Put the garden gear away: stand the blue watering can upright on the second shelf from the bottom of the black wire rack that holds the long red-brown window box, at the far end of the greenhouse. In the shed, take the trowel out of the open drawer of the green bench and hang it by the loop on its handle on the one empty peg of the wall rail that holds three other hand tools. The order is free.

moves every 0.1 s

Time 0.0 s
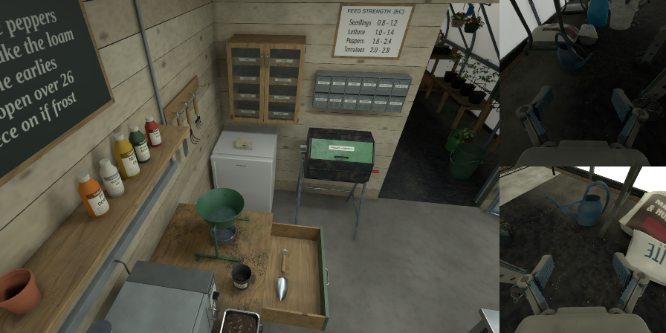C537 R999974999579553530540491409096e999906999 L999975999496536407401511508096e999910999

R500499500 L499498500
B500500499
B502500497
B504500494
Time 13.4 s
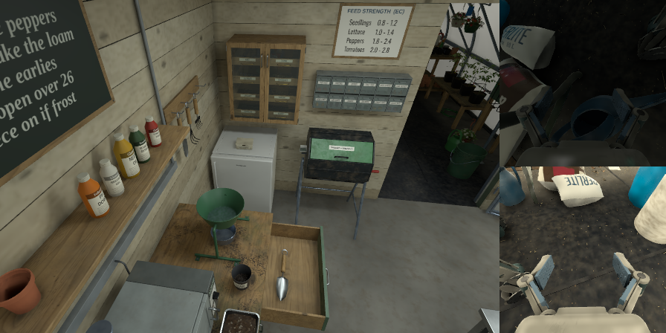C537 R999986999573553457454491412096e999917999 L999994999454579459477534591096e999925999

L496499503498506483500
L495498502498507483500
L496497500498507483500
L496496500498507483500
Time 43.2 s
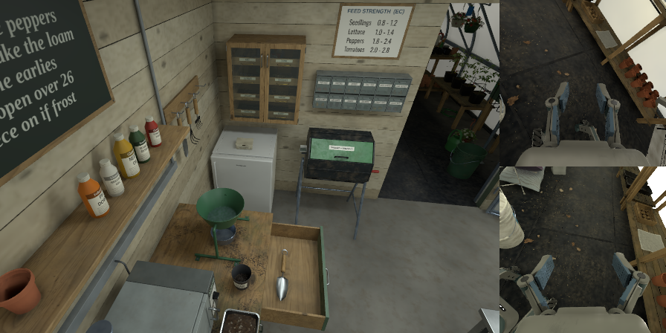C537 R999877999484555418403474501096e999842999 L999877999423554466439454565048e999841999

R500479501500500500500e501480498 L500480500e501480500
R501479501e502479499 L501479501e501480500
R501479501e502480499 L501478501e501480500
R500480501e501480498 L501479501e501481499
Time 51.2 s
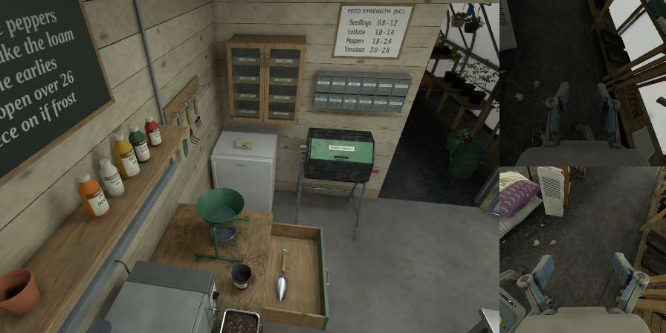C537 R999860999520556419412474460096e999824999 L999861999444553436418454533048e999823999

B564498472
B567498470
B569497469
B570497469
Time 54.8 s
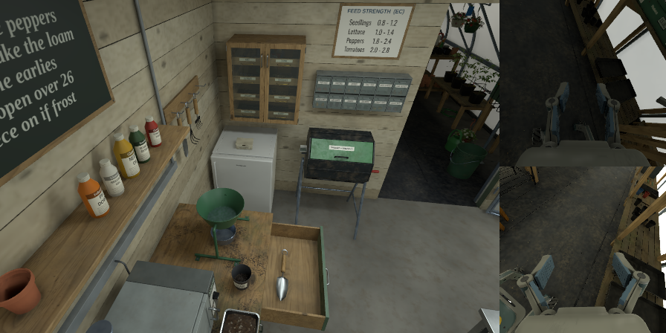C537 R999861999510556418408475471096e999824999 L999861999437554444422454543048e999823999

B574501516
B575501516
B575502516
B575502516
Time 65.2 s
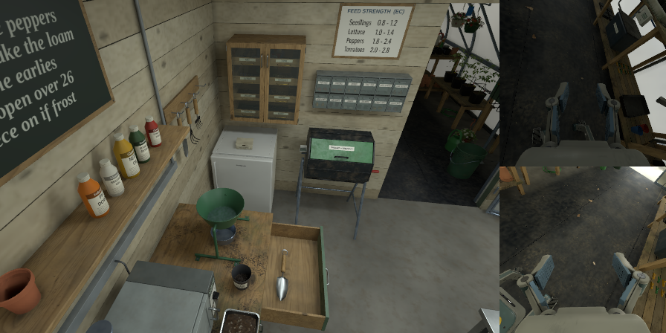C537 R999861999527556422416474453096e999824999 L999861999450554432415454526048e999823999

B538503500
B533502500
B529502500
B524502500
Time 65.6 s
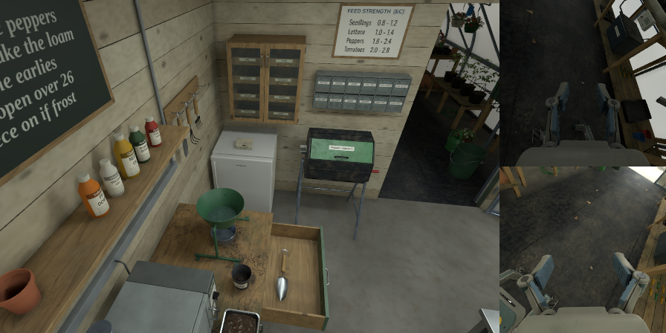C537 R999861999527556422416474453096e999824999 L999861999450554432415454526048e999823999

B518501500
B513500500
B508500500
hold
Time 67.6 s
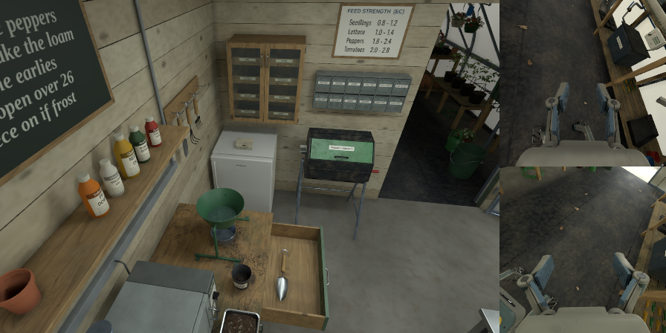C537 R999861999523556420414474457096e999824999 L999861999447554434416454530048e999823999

B569506493
B566505493
B562505493
B558505493
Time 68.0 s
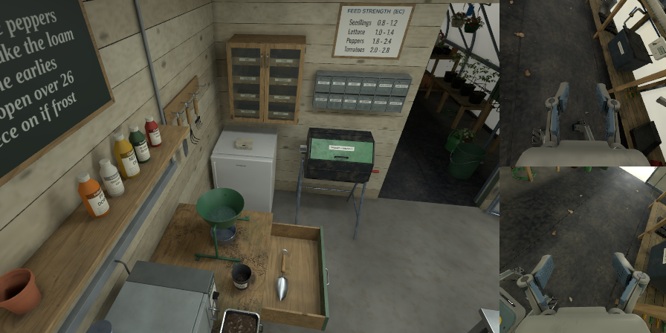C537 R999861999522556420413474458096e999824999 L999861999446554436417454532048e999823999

B552504494
B546503495
B539503496
B531503497
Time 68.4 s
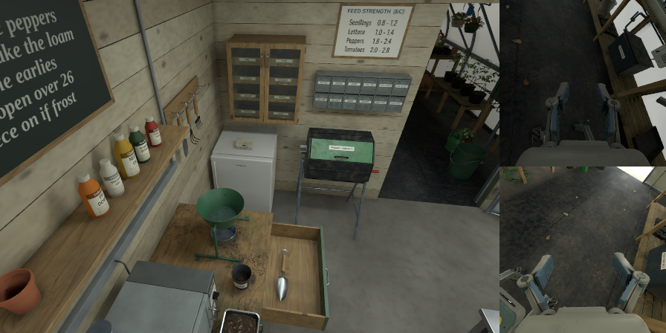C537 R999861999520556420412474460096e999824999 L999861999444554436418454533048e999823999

B522502498
B514501498
B506501499
B505500500
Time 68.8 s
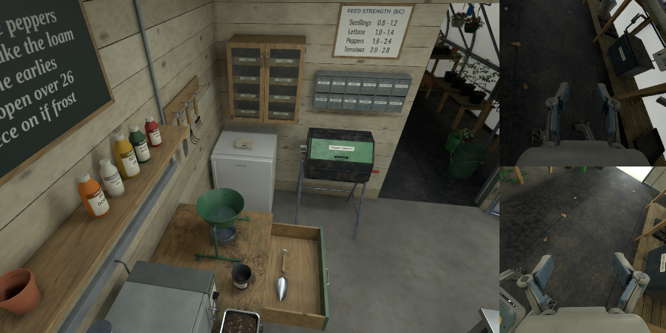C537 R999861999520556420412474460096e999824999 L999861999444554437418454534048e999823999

B512500499
B522500498
B530500497
B538500496
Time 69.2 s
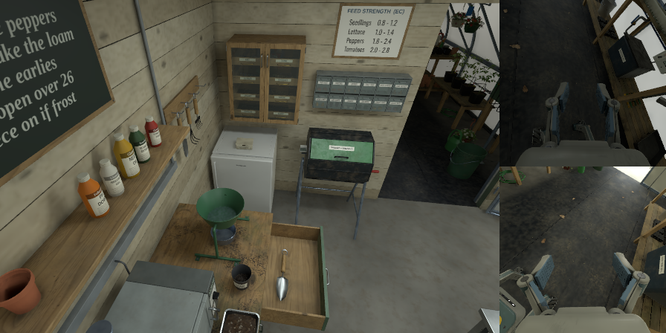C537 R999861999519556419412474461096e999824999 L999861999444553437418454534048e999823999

B546500496
B553500495
B558499495
B562499494
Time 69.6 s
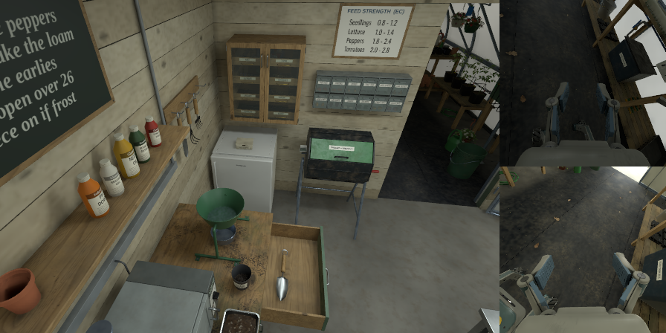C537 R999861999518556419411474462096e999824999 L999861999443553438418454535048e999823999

B566499494
B569500494
B570500494
B570500493
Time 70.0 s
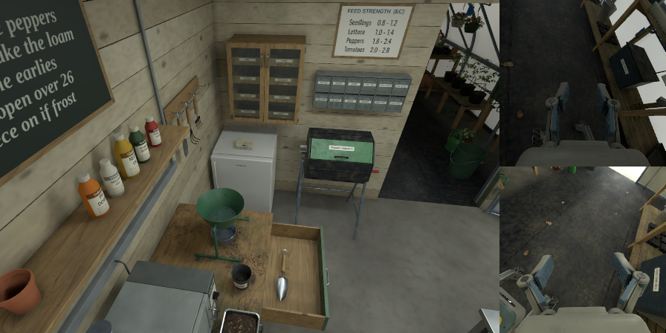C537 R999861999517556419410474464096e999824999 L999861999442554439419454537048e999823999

B569499493
B566499494
B562499494
B558499494
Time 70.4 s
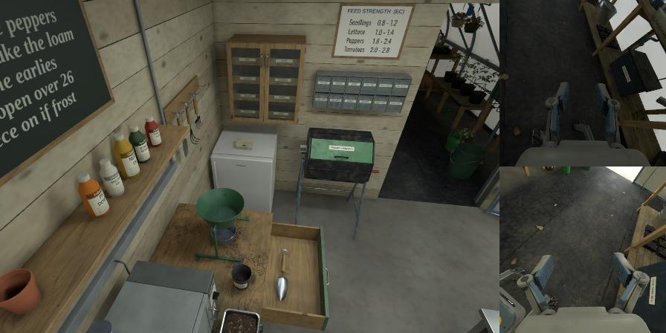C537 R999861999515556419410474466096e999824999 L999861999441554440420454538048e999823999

B552500495
B545500496
B538500497
B531500497
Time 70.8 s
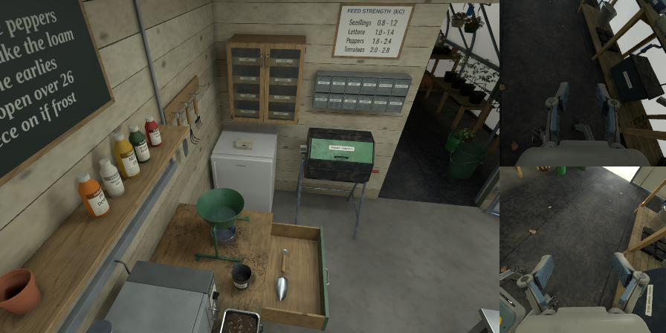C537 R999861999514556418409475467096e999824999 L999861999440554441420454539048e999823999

B522500498
B513500499
hold
B504500501
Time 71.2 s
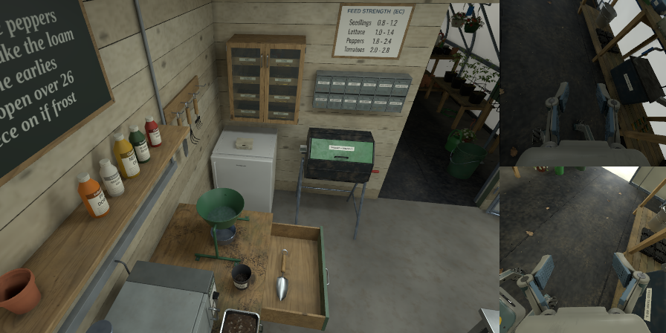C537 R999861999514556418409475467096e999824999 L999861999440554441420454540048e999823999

B509500502
B516500503
B523501504
B529501505
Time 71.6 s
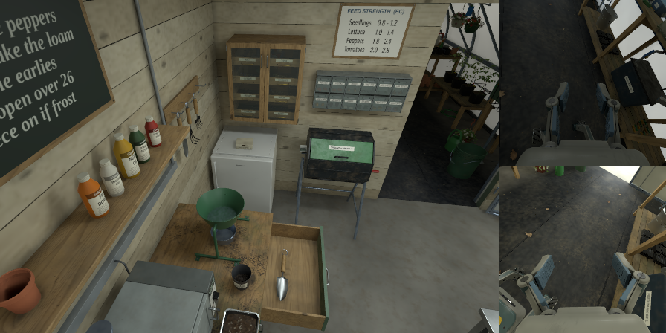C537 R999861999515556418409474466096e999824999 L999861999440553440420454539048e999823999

B535501506
B540501507
B545501508
B550501509
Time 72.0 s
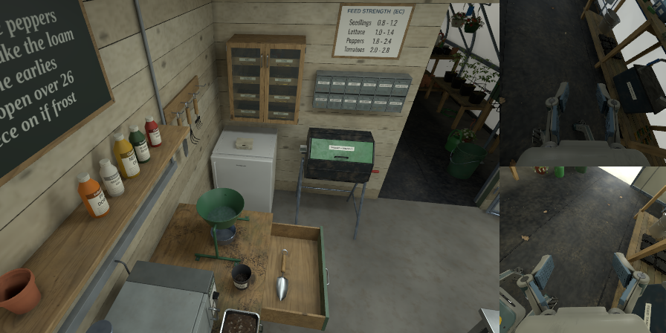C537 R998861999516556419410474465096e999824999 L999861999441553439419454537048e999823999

B555501510
B559501511
B563502512
B566502512
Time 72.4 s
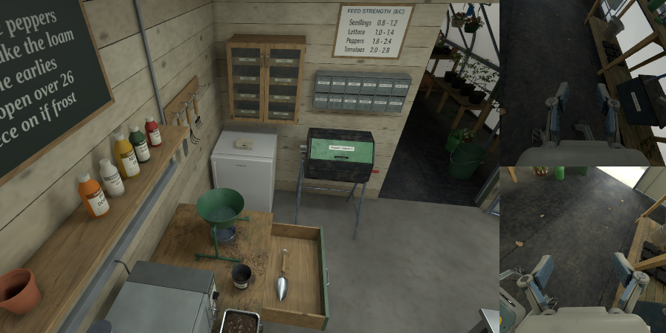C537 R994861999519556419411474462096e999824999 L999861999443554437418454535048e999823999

B568502512
B570502513
B572502513
B573502513
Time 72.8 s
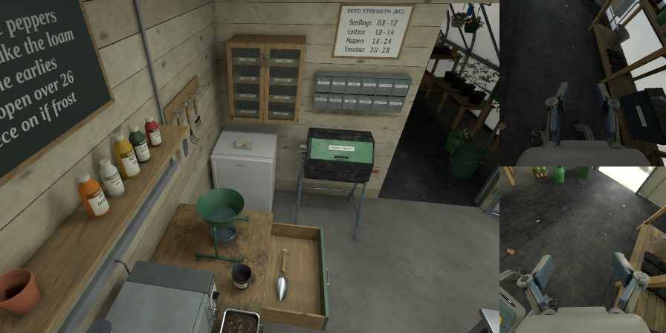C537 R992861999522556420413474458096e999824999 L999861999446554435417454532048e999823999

B573502514
B573502514
B573502513
B572502513
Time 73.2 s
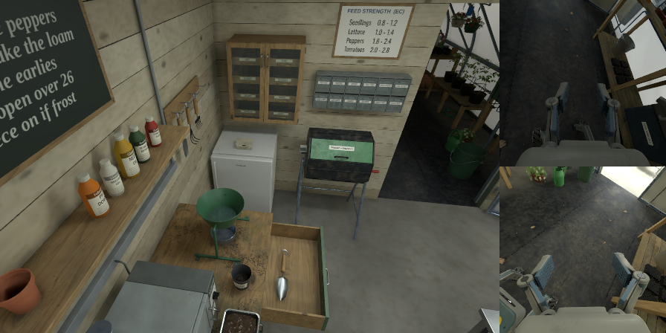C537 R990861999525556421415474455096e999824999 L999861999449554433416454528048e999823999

B569502513
B567502512
B564502511
B562502511
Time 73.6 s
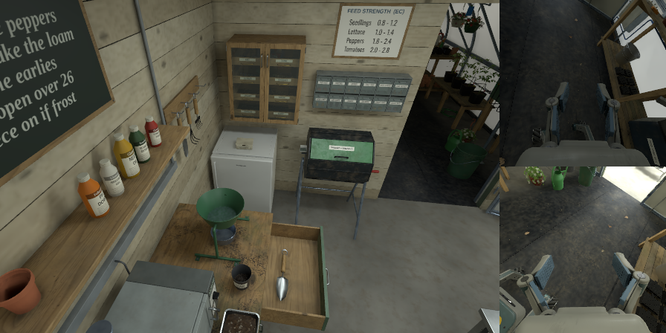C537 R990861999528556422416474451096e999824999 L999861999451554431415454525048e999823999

B558502511
B553501510
B548501509
B544501508
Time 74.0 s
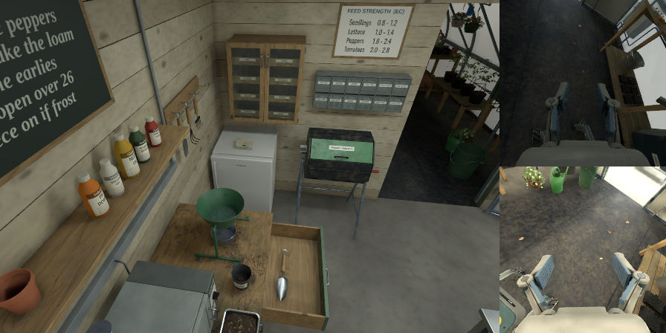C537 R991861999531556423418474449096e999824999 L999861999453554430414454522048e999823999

B539501507
B533501506
B527501505
B520501504
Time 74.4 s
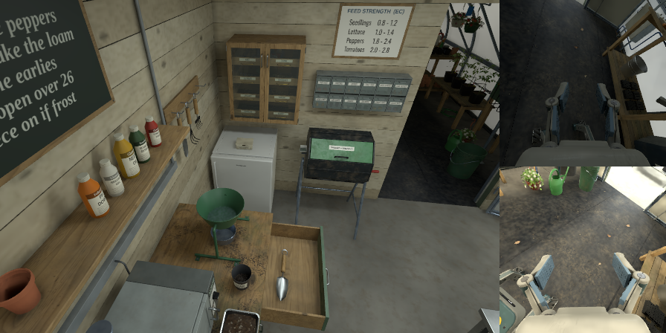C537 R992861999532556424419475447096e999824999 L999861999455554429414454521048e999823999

B514500503
B508500501
B504500500
B505501500
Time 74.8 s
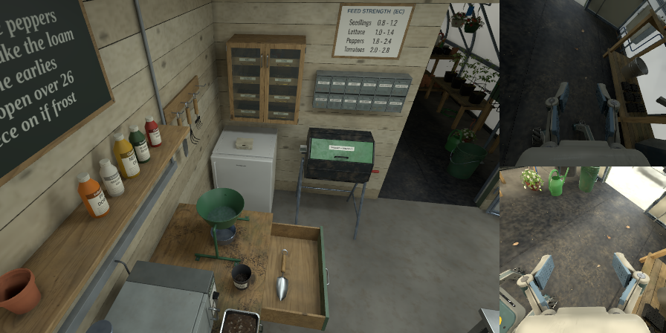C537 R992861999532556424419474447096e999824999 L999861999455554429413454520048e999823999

B511501500
B518502500
B525503500
B532505500
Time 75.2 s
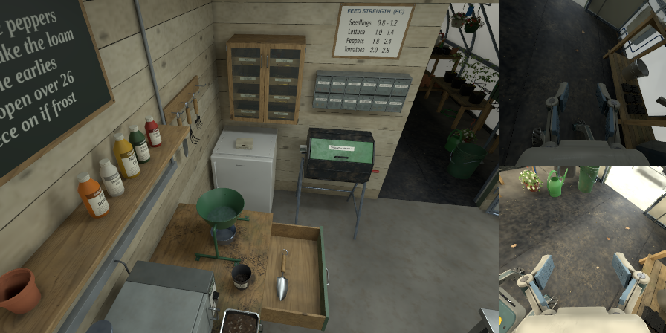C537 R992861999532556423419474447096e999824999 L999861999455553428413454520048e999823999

B538505500
B544506501
B549506501
B554507500
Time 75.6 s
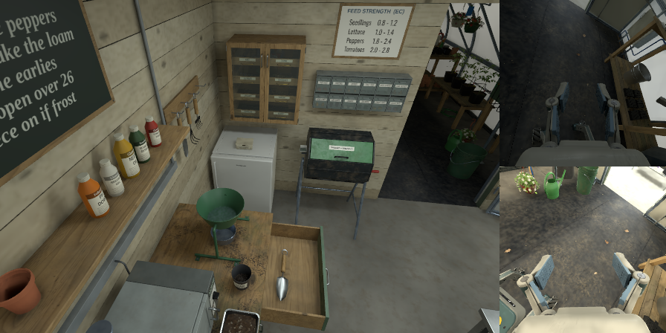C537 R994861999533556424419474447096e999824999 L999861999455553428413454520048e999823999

B558507500
B562508500
B565509500
B568509501
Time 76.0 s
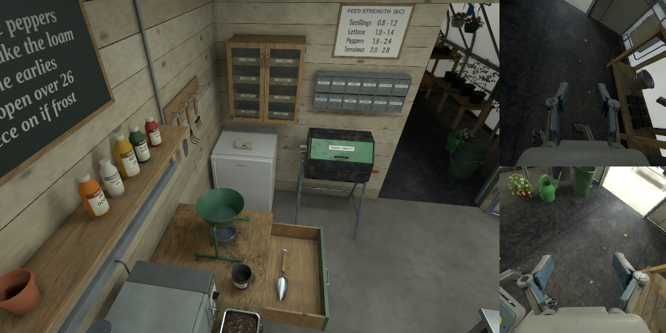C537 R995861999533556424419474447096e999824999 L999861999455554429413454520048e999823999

B570509501
B571509500
B572510500
B572510500
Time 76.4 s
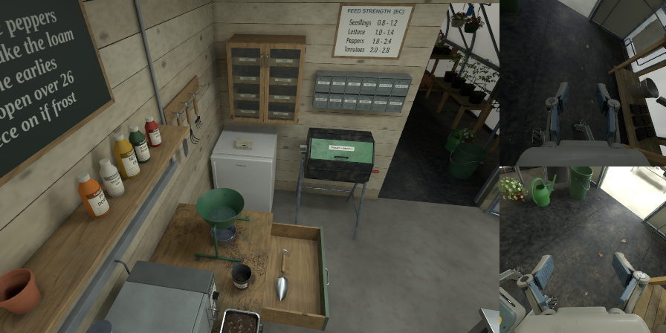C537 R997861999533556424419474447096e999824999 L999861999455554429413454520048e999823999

B572509501
B571509501
B568509500
B565509500
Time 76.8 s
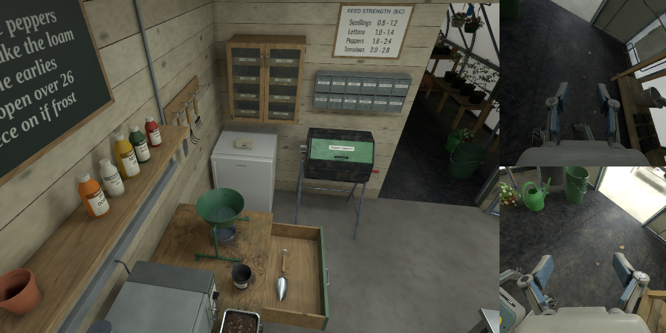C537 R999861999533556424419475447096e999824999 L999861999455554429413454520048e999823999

B562508500
B559508500
B555507501
B550506501
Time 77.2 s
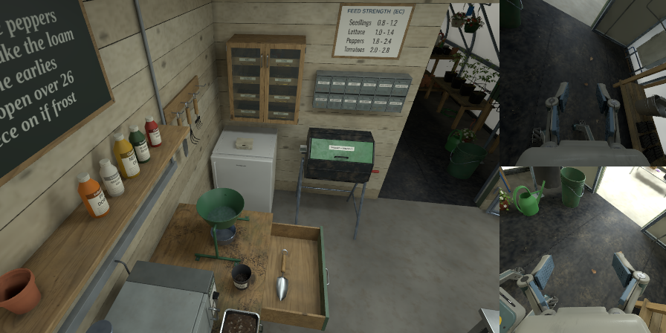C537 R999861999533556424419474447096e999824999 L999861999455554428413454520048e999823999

B545506500
B539505500
B533504500
B526503500
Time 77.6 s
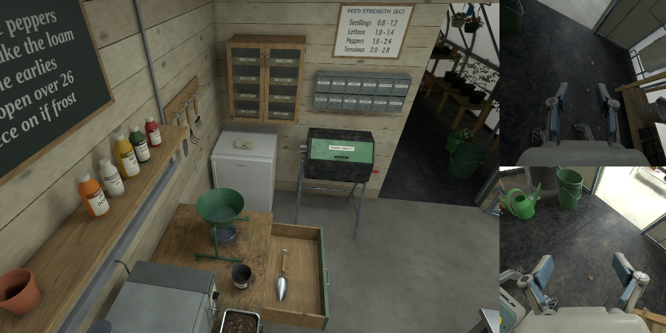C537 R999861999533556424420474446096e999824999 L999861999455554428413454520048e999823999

B520503500
B513502500
B506501500
hold
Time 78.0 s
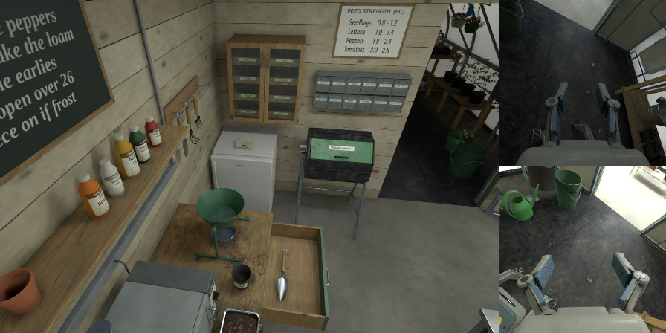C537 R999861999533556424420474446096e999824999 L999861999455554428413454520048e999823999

hold
B501500500
B505500500
B511500500
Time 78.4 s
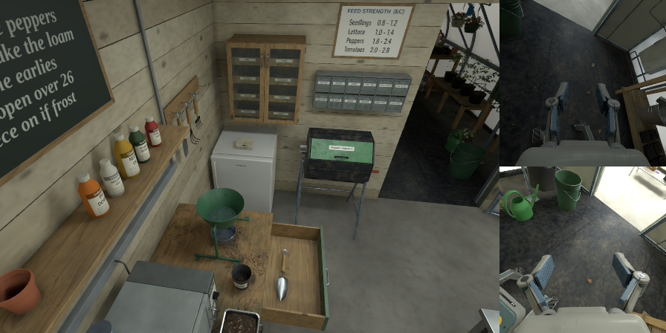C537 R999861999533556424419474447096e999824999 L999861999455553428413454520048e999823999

B518500499
B525500499
B531500499
B537500499
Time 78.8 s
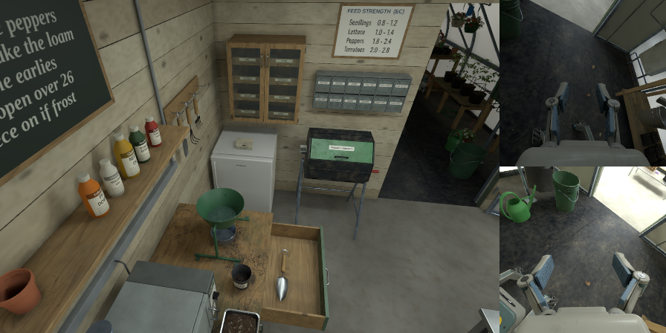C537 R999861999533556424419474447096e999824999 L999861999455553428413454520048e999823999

B543500498
B549500498
B554500498
B559499498
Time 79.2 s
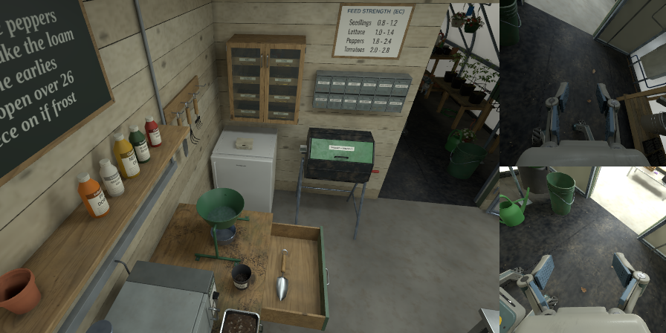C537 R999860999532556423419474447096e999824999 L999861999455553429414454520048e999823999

B562499498
B565500497
B568500497
B571500497
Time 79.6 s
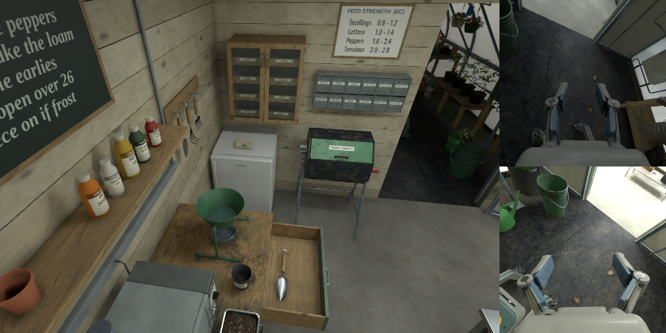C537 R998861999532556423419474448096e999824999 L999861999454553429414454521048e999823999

B572500498
B572500498
B572499497
B572499497
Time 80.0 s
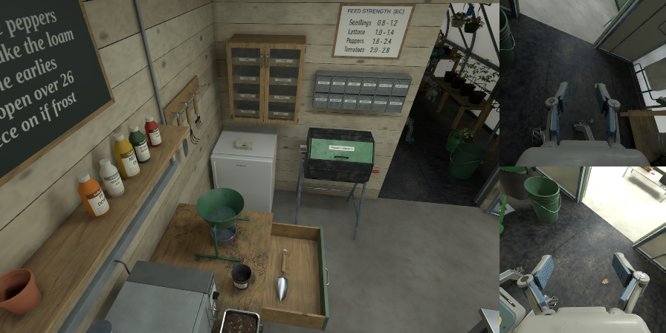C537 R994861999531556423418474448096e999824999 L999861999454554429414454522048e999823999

B571500497
B569500497
B567500498
B564500498
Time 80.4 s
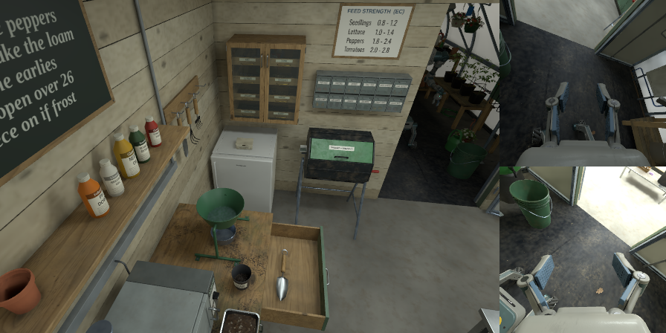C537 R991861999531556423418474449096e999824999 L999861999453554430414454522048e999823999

B560500498
B555499498
B550499498
B545500498
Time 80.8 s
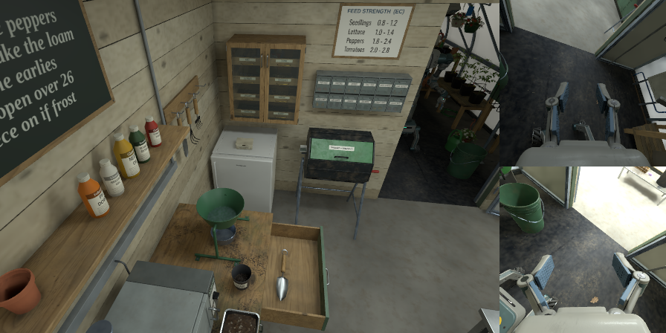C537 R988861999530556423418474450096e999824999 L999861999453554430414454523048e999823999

B540500498
B534500499
B527500499
B520500499
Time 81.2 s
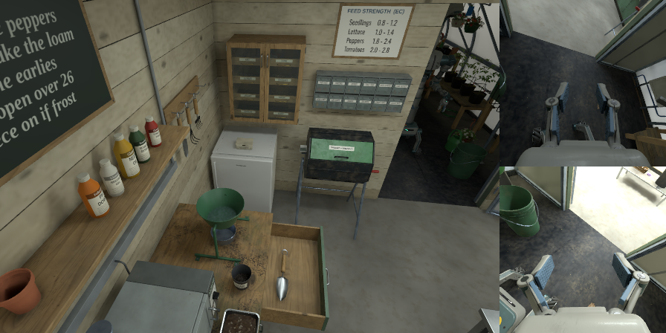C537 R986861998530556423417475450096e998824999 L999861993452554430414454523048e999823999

B514500500
B507500500
B503500500
B503500499
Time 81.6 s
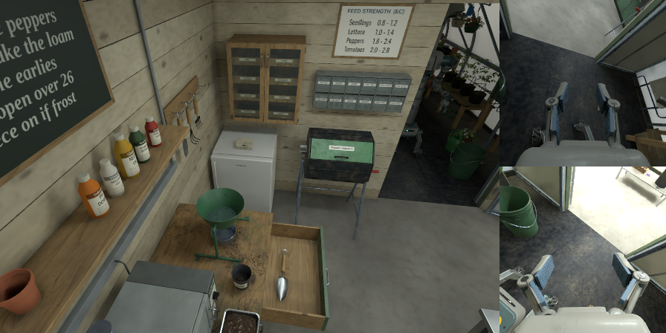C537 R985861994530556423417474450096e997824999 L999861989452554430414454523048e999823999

B507500499
B512500499
B517500498
B521501498
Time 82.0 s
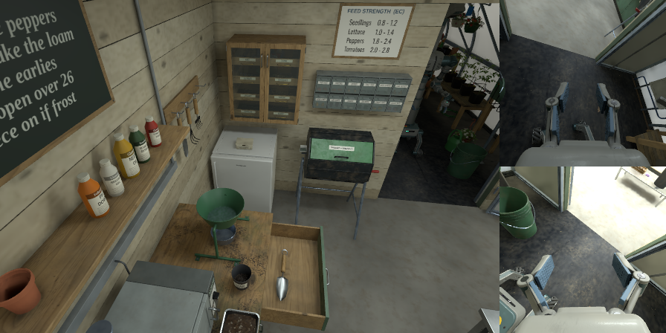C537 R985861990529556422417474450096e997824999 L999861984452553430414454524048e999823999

B524501497
B528500497
B532500497
B536501496
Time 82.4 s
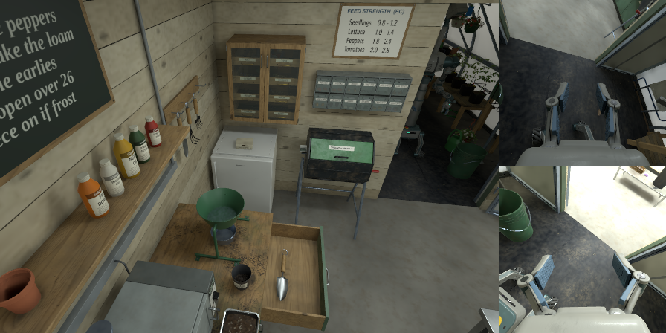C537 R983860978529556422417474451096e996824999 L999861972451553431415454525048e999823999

B539501495
B543500495
B546500495
B549500495
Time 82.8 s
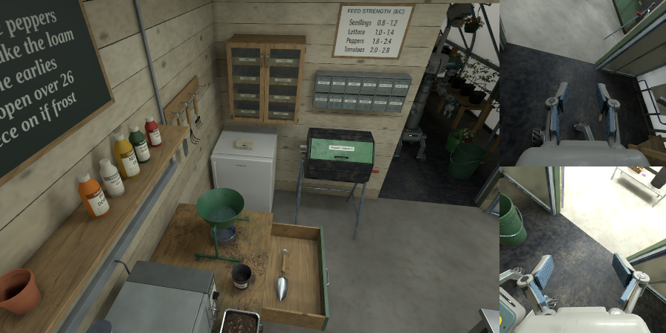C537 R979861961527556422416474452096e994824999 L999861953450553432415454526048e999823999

B552501495
B555501494
B558501493
B560500493
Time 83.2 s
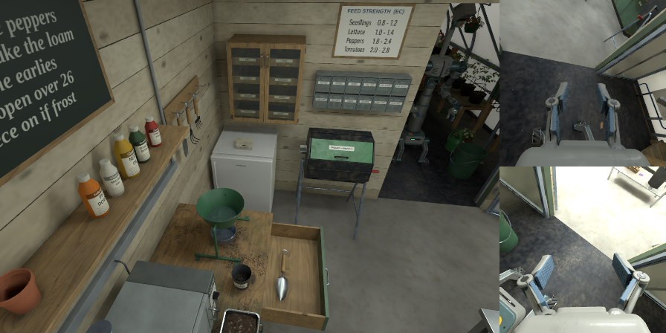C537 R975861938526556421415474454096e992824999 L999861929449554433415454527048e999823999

B563500493
B565501493
B567501493
B569501493
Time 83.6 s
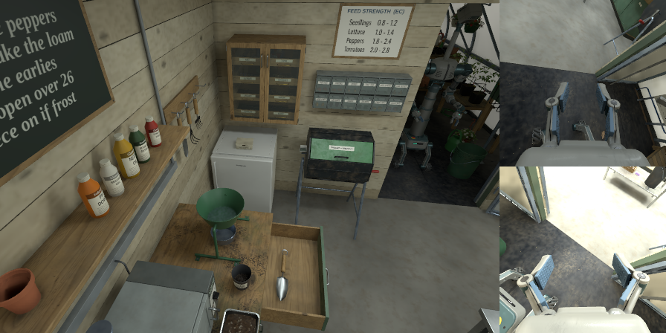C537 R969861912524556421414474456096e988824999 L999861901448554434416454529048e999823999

B571501492
B572501492
B573500492
B574500492
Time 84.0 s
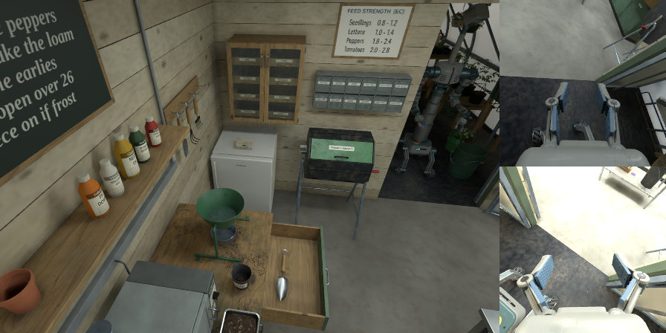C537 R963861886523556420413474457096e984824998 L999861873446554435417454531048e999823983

B575500492
B576501492
B576501491
B576501491
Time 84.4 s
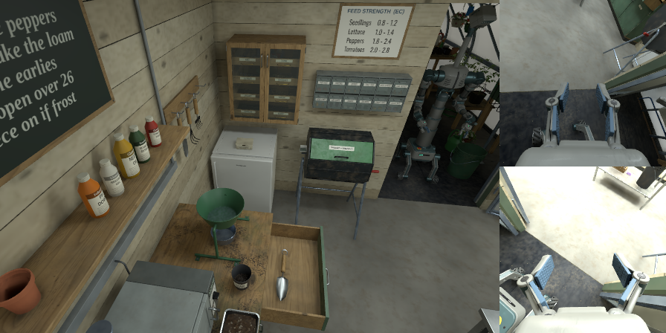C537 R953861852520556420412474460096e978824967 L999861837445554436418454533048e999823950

B576501492
B576501492
B575500492
B574500492
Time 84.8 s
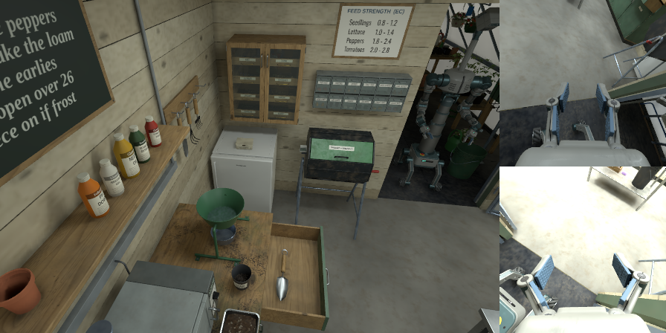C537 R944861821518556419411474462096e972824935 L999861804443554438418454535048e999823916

B573500492
B572501492
B571501492
B569501492
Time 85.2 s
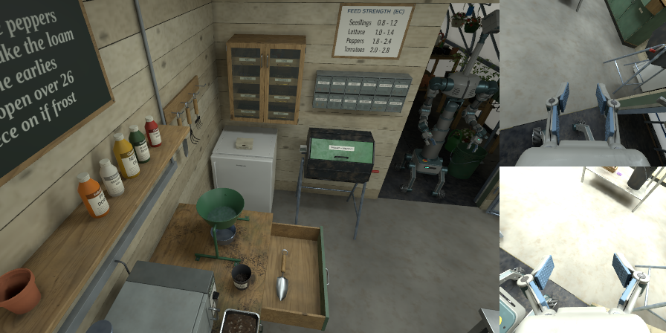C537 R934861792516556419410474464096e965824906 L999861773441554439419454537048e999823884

B567500493
B566500493
B564501493
B561501493
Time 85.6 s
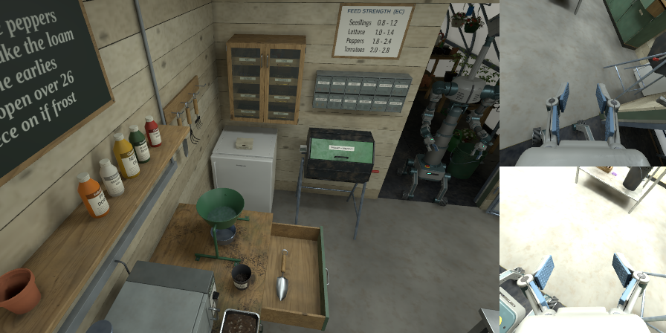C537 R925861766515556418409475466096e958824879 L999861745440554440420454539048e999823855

B558501494
B555501494
B552501494
B550500494
